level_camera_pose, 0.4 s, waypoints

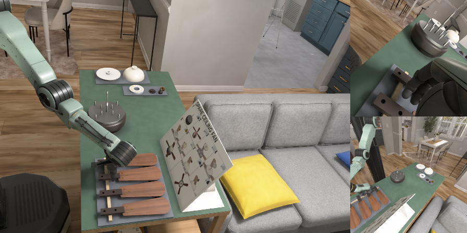R -103 958 831, 0 100 0, -24 0 97, 42, tips 20 25 149, 31 86 150, 8 87 150, -14 48 80. Base. Camera 1014, 10 60 79, 99 -16 0
R474740458500600500476500597042t500500500i500500500m500500500r500500500 B500500500

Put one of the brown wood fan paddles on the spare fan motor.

R475745458500600500476500597042i500499500
